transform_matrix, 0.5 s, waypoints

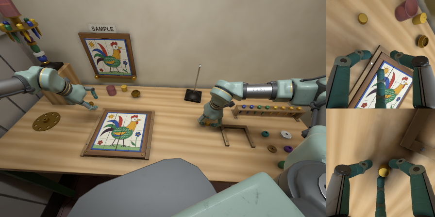R 409 -400 18, 14 -10 -98, -82 54 -17, 41, tips 0 -28 147, 25 14 147, -25 14 146. L 679 136 96, 32 -33 -89, 62 -64 46, 47, tips 0 31 147, 27 -16 147, -27 -15 147. Base. Head -21 47. Camera 100 -30 571, 63 -24 -73, -36 -93 0
right matrix: -0.552 -0.822 0.144 0.409 -0.834 0.543 -0.099 -0.400 0.003 -0.175 -0.985 0.018; gripper: 0.041; thumb: 0.000 -0.028 0.147; index: 0.025 0.014 0.147; middle: -0.025 0.014 0.146
left matrix: 0.721 0.615 0.319 0.679 0.693 -0.641 -0.330 0.136 0.001 0.459 -0.888 0.096; gripper: 0.047; thumb: 0.000 0.031 0.147; index: 0.027 -0.016 0.147; middle: -0.027 -0.015 0.147
base: 0.000 0.000 0.000
head: -0.367 0.820

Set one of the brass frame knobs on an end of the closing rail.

right matrix: -0.552 -0.821 0.145 0.409 -0.834 0.543 -0.099 -0.401 0.003 -0.175 -0.985 0.017; gripper: 0.042; middle: -0.026 0.015 0.147
left matrix: -0.017 0.817 0.577 0.755 1.000 0.011 0.014 0.170 0.005 0.577 -0.817 0.058; gripper: 0.046; thumb: 0.000 0.032 0.146; index: 0.028 -0.016 0.147
